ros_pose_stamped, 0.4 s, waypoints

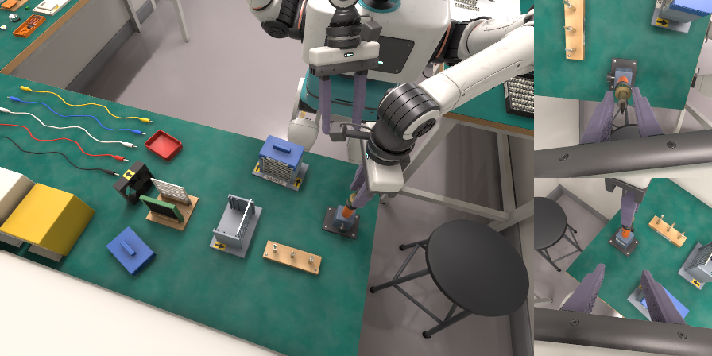R 361 -20 225, 45 23 -87, 46 -89 0, 60. L 494 48 169, 0 0 -100, -98 -21 0, 30. Base. Camera 816 -67 735, -48 -13 -87, -27 96 0
right_pose: {position: {x: 0.3612, y: -0.0198, z: 0.2253}, orientation: {x: -0.939, y: -0.228, z: -0.252, w: 0.059}}
right_gripper: {position: 0.0600}
left_pose: {position: {x: 0.4937, y: 0.0476, z: 0.1694}, orientation: {x: -0.778, y: 0.628, z: 0.000, w: 0.001}}
left_gripper: {position: 0.0296}
base: {forward: 0.0000, left: 0.0000, turn_left: 0.000}

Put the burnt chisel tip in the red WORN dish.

left_pose: {position: {x: 0.4937, y: 0.0476, z: 0.1728}, orientation: {x: -0.778, y: 0.629, z: 0.000, w: 0.001}}
left_gripper: {position: 0.0004}
base: {forward: -0.0002, left: 0.0000, turn_left: 0.000}
